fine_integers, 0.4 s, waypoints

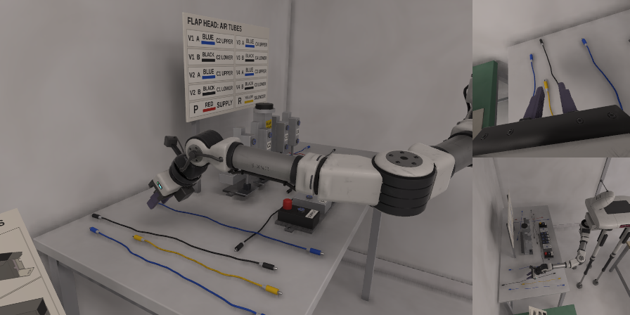R 905 356 967, 70 -5 -71, -7 -100 1, 29. Base. Camera 350 891 1300, 50 -82 -28, -85 -53 1
90511,35640,96658,28748,-893,11822,2859,0,0,0

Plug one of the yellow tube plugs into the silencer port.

92989,37133,90486,28948,112,12298,2859,2,2,1
